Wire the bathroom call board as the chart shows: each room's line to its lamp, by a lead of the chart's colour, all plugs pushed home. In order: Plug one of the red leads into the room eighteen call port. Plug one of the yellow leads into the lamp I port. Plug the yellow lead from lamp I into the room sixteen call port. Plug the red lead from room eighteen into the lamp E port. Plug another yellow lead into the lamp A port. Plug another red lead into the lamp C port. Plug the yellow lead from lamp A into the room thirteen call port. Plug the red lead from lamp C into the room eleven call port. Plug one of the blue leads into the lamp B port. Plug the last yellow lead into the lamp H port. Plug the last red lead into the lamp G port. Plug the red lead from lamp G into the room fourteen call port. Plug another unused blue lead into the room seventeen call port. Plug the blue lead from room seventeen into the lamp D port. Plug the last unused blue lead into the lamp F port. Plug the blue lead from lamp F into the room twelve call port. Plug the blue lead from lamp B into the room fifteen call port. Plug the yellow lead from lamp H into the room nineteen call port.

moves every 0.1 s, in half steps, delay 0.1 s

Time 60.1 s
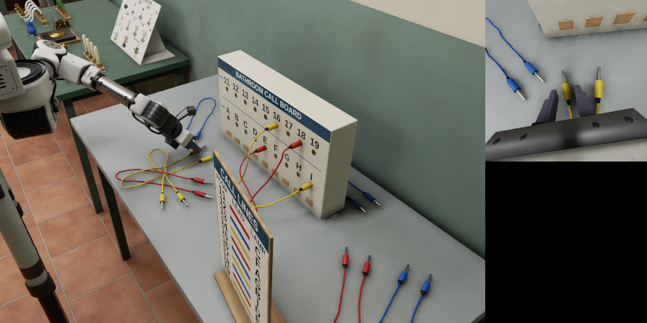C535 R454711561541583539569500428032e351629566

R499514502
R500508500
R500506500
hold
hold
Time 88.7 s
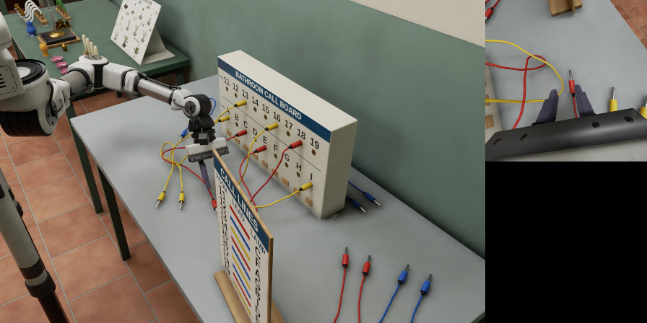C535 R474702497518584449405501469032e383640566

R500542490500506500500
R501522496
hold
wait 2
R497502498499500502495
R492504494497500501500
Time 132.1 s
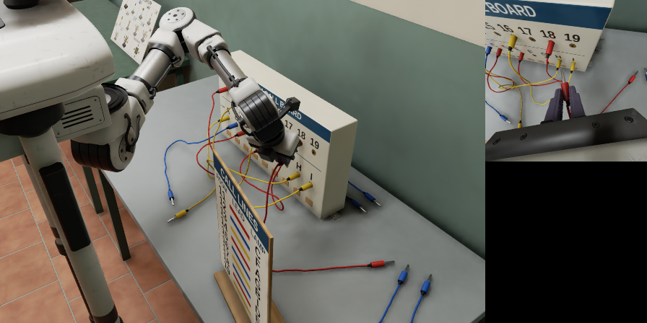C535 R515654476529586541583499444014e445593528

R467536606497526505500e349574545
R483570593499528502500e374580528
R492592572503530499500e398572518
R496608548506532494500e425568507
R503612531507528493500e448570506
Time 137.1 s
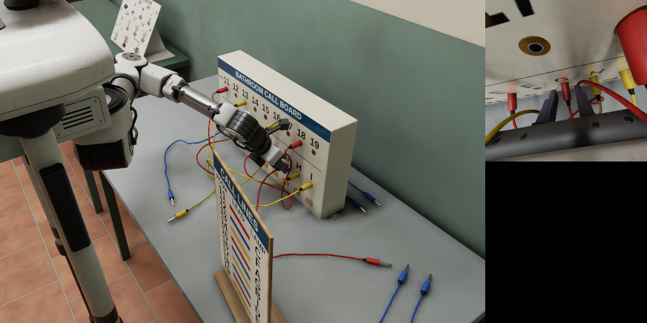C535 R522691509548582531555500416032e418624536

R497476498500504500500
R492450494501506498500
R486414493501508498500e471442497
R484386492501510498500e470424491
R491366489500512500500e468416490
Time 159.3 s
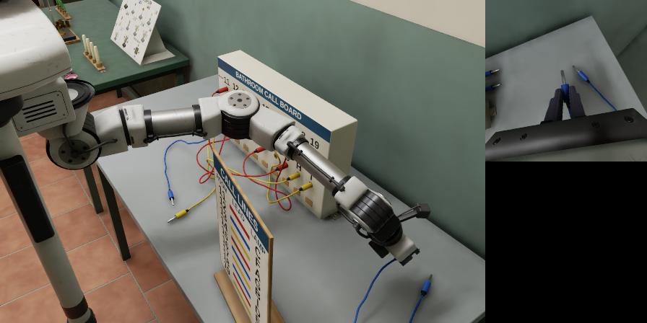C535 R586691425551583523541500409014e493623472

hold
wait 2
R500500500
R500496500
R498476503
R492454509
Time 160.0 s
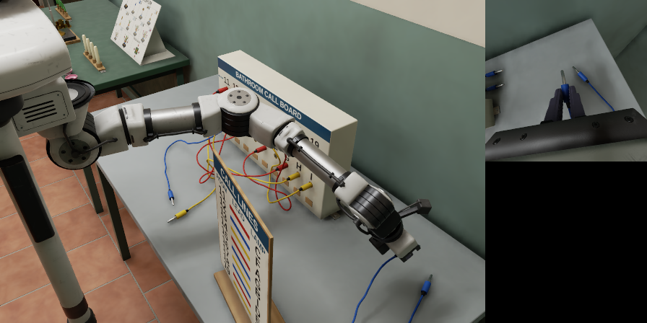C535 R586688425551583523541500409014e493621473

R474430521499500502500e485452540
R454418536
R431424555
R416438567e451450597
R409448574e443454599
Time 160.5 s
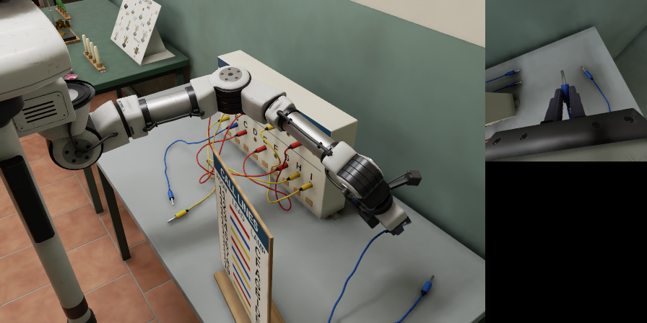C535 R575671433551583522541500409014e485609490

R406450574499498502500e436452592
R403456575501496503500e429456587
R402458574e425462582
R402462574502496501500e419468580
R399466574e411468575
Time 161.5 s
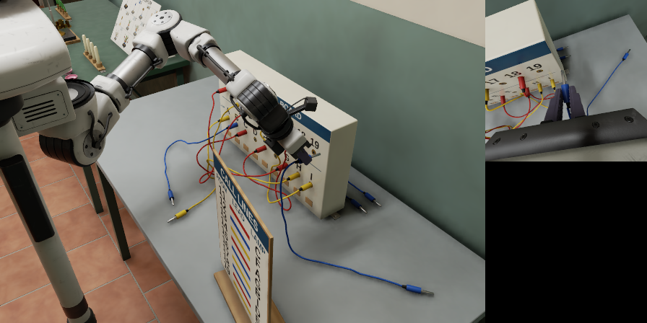C535 R528650471550583525545500411014e440593529

R434490608500490500500e379506543
R445520606500490500500e389522539
R455548598500492500500e408534529
R475566580500494500500
R493566563500494500500
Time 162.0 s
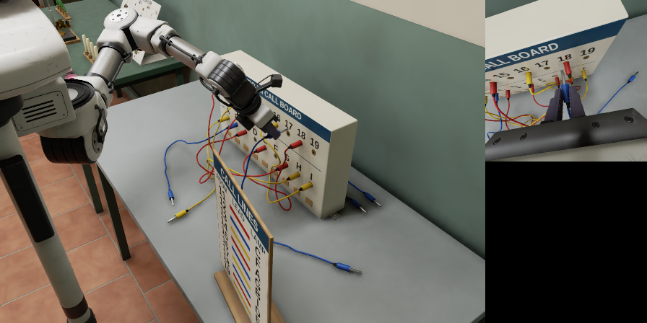C535 R513654497548583529552500414014e415599538

R511552544
R519534530
R514516515
hold
hold
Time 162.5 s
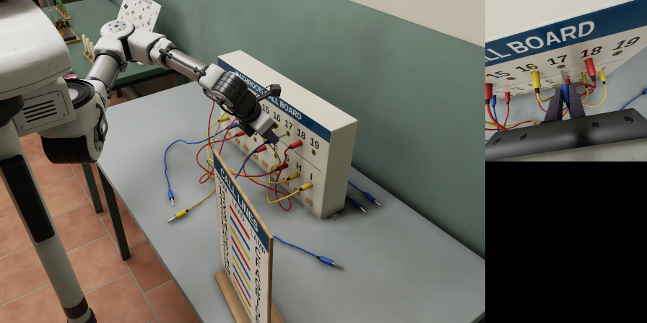C535 R516664505547583529553500415014e415604539

hold
R503498502
R508498503502500501500
R514498507
R518500510e511494498
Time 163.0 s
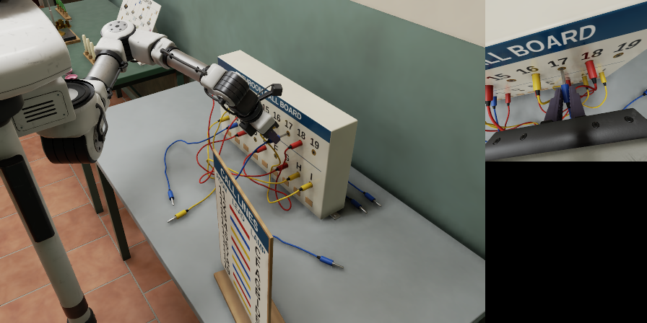C535 R516663505547583530553500415014e415604539

R518500512
R518498512
R518500510
R519500511
R517500511
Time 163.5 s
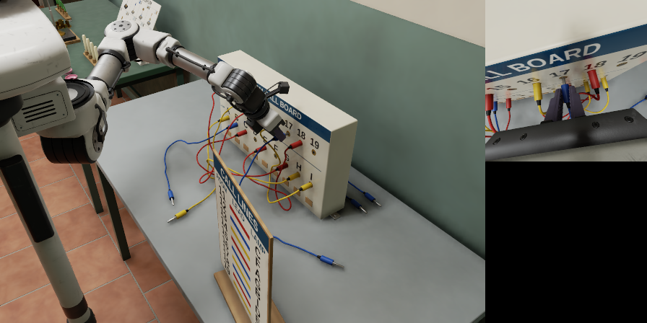C535 R521663508546583530554501416014e418604539

R517500511
R520500513
R524500514
R523500513
R519498511
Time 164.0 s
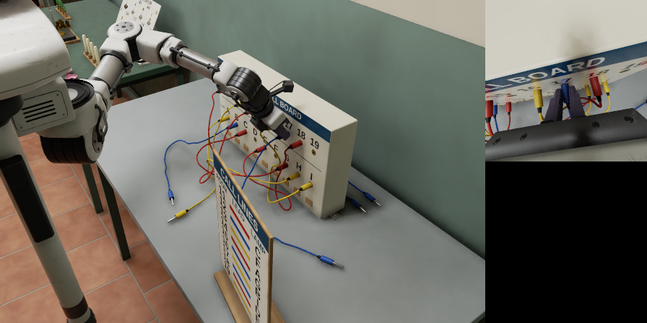C535 R523663510546584530554501416014e420605538

R518498512
hold
R513498509
R507498504502500494500e496496499
hold
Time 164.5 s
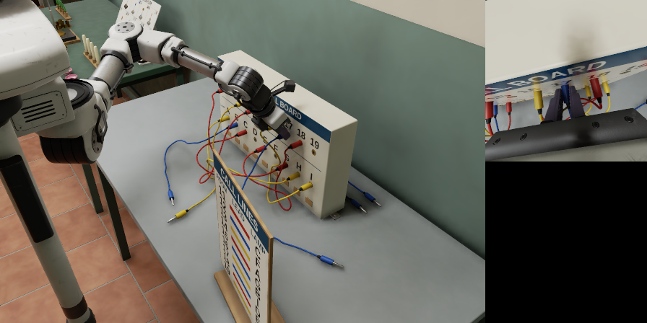C535 R523663510545584529554501416014e420605538

hold
R500500500500500500500
hold
hold
hold
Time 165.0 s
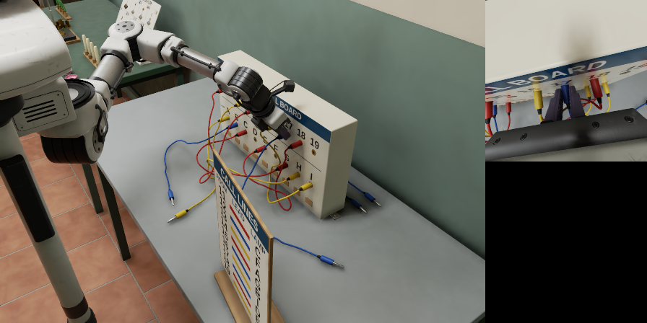C535 R523664510546584529554500416014e420604538

R500500500500500500519
hold
hold
hold
hold
hold
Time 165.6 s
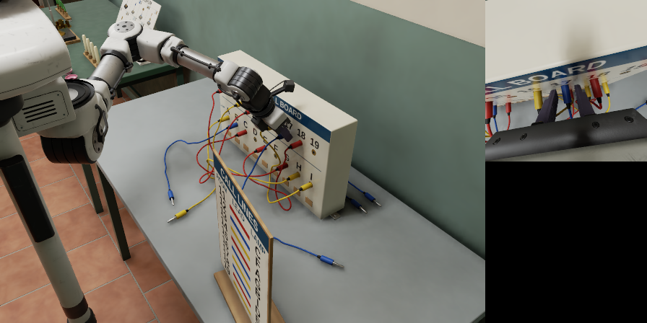C535 R523663510546584529554500416033e420604538

hold
R494486494501500498500
R486468485502502497500
R479446467502508497500
R481432446499516497500e486464493
R499438422502526497500e508468491
R523456405503536495500e533484491
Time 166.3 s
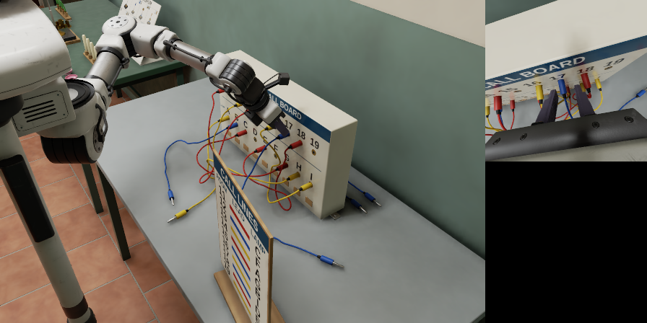C535 R520654504549583528549500413033e417600538

R539492393503544495500e552504492
R543520394501548496500e555520494
R541546400501548496500e561536493
R542558405501546496500e559544494
R542572413500546493500e556552492
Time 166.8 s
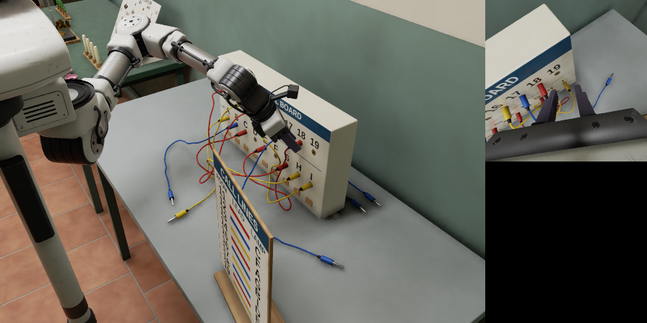C535 R529654476560580507511501401033e432603535

R542578417500546493500
R537584424499544494500
R535588427498542496500
R533594433499540494500e546560483
R532598435499538494500
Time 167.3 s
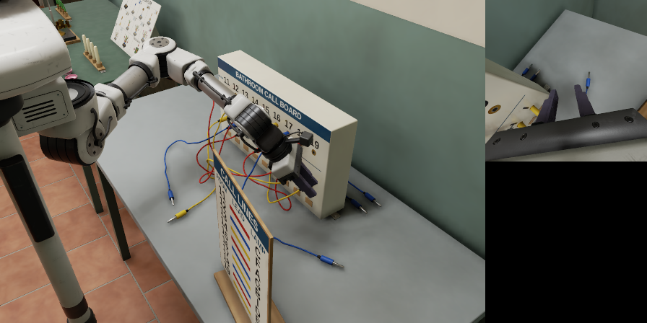C535 R538672458562577486477501403033e442615533

R529600440499536494500
R527600446498534496500
R522592460498526496500e533550476
R519582472498516499500
R513564485498508499500
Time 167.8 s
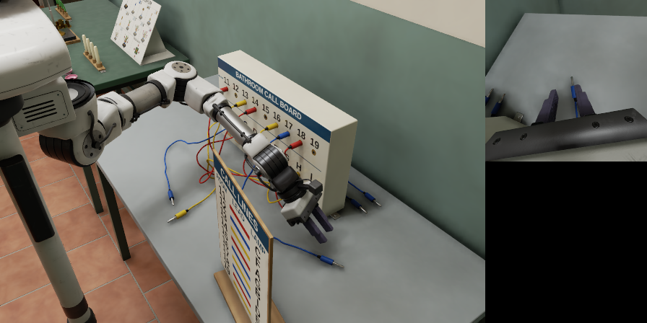C535 R546699443558574466448502415033e454632526

R510548492
R504528498
R503512499500500500500
hold
hold
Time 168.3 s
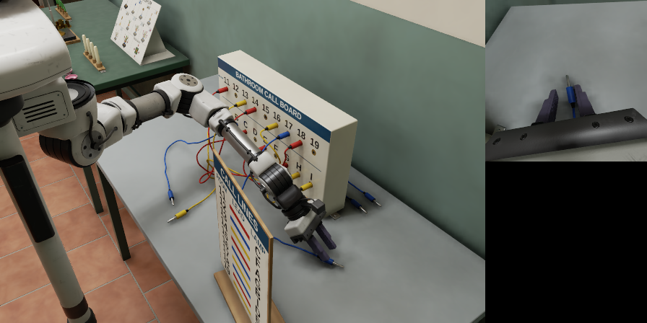C535 R547707441557574464446501416033e455637525

hold
R498502496498500499500
R496506492497498498500
R494508491495496497500
R496510492496496495500
R498514496
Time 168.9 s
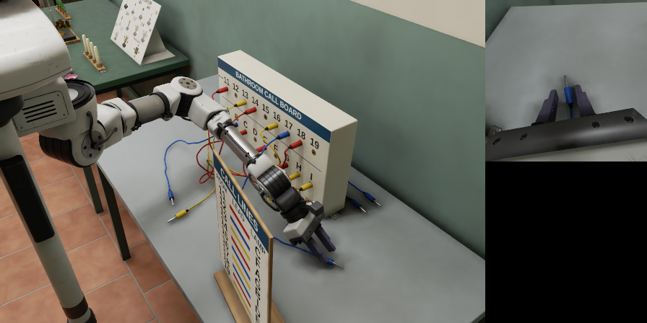C535 R547709440559572463447500415033e453642525

R498520499
R501520503
R499518502
R500510500
R500506500
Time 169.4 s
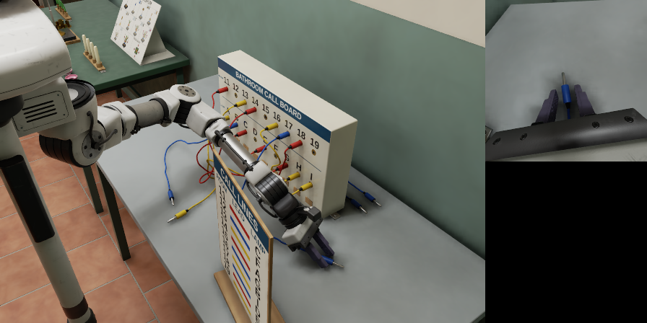C535 R546712440560571463447500415032e452645524

R500508500
hold
hold
R500508500502500501468
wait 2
R502508504502500501500
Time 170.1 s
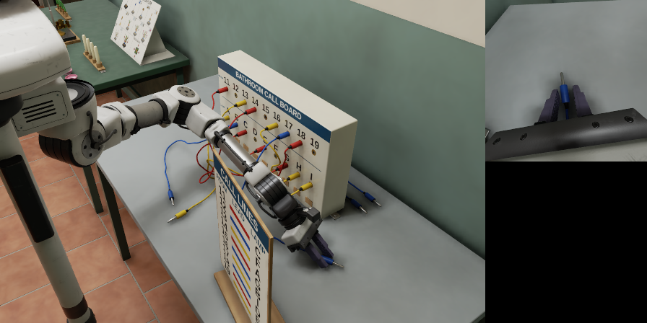C535 R546712438560571463447500415015e452646524

hold
hold
hold
hold
R500484507
R498456511503496502500e502464508
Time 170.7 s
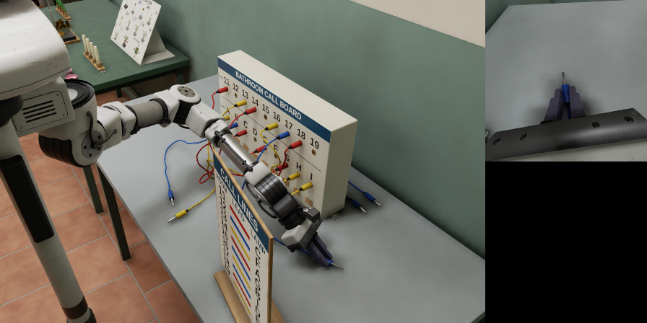C535 R546712439559571463447500415014e452645525

R488420514505494503500e499436516
R477400523506492506500e490418522
R468392534504488508500e476408528
R461392544503486509500
R454396551505484511500
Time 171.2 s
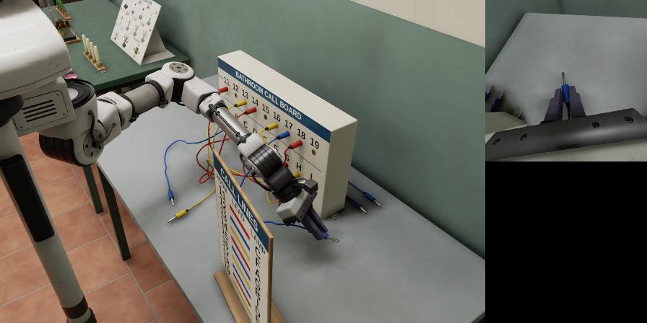C535 R540688446559575471454501411014e448625530

R447400556505482511500
R441406562505480511500e434414523
R438412567504476512500e426416520
R435420572502474511500e417424516
R431428577503472509500e408438515
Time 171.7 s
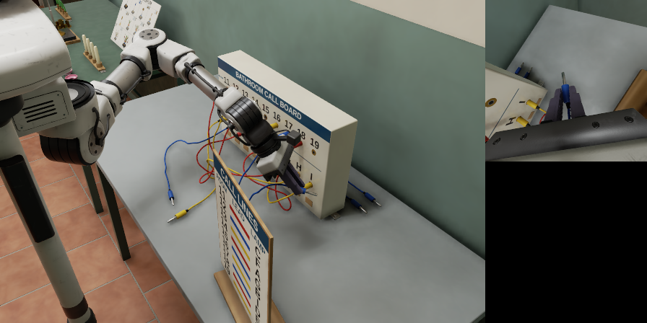C535 R525665462556581484472501404014e431605536

R428440584502470508500e398448511
R427448590502468508500e392458506
R426460595500464507500e387468503
R425470599501462506500e386476497
R428478603499460504500e386484493
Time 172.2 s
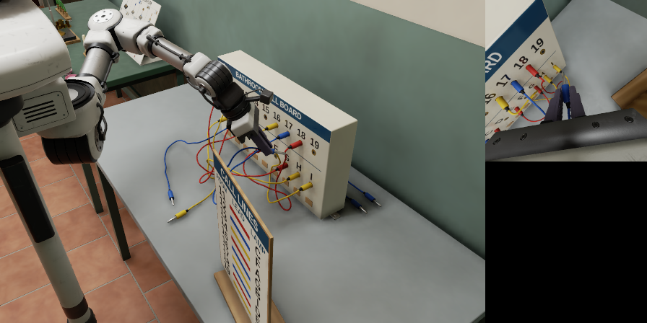C535 R507653485553585501500501400014e404595537

R430486607501460503500e391492486
R432492608501458503500e396496483
R433496609499458502500e402500477
R435498610500460500500e409504474
R438506610500462500500e416508474
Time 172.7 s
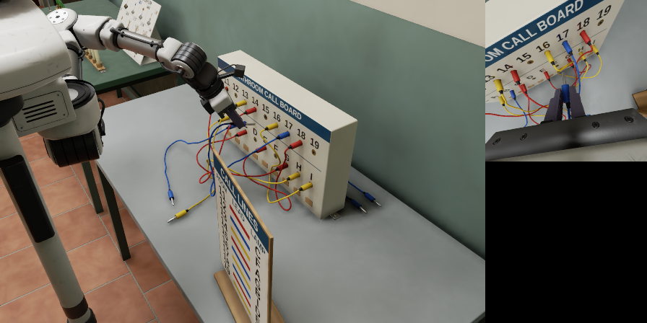C535 R490651512549586518535500406014e377595533

R440522607501464498500e425516476
R443542599502470497500e432530478
R455572578503480495500e449546487
R470592555506490494500e463560497
R489596531507496493500e482568505
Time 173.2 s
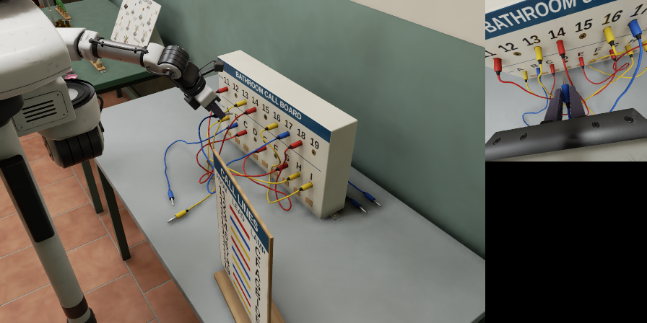C535 R478661532546584529554500416014e364601529

R502588516506500492500e490568508
R512574508507500490500e499566509
R519564503507500490500
R529556503507500490500
R537550506508500488500
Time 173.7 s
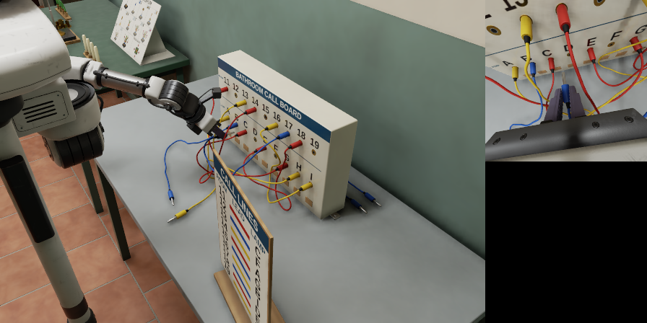C535 R481682536552578535555501416014e363621531

R547542510508500488500
R551534510508500488500
R548524511506500492500
R538516511504500493500
R523506508
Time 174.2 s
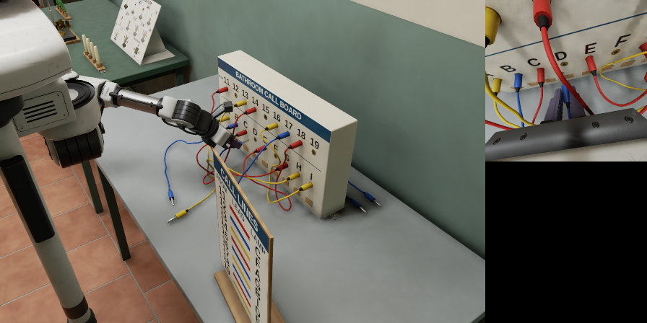C535 R492690539559571539555501416014e371635534

hold
hold
R500500500
hold
hold
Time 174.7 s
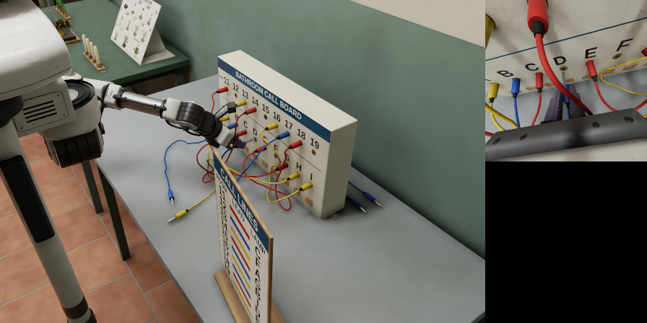C535 R493691539559571539555501416014e371636534

R502500497497502505500e510480507
R503498495493502507500e515468510
R504496498493502507500
R504498501
R510500507
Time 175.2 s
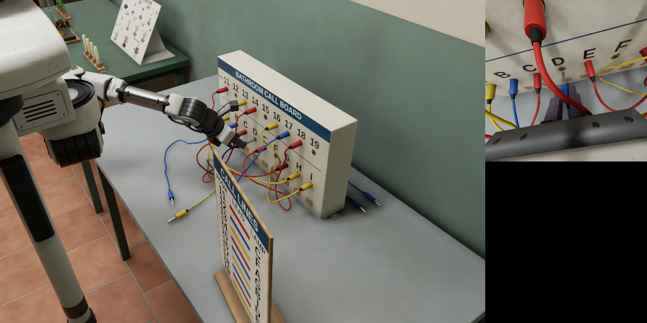C535 R494690539557574536554500416014e373631535

R515500510
R518500512
R519500511
R519502511
R518500510
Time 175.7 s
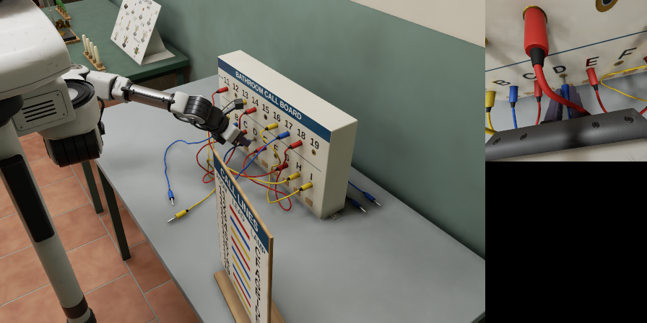C535 R497690541557574536554500416014e377632536

R519500511
R523500513
R521500512
R523500513
R526500515
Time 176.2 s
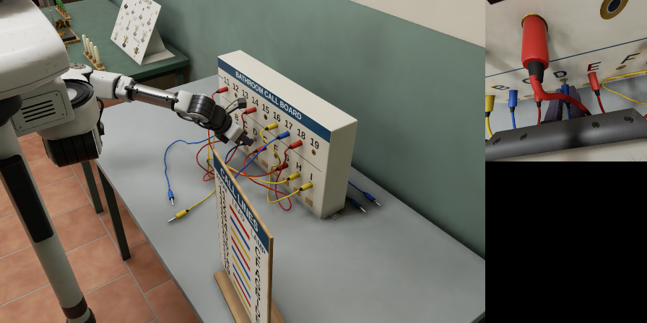C535 R499690542556575536554500416014e379632537

R528498516
R523498513
R518498510
R511498505
R504498501
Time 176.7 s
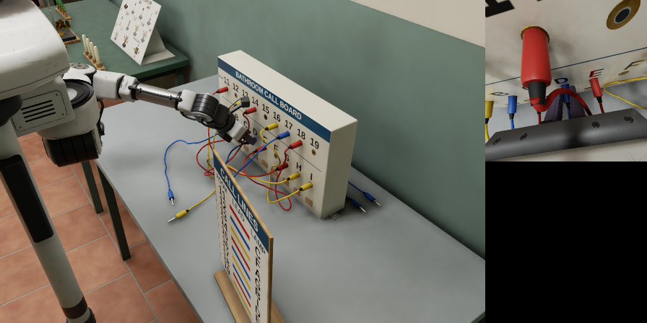C535 R502691544556574536554500416014e381632538

hold
hold
R504498501
R500500500500500500500
hold
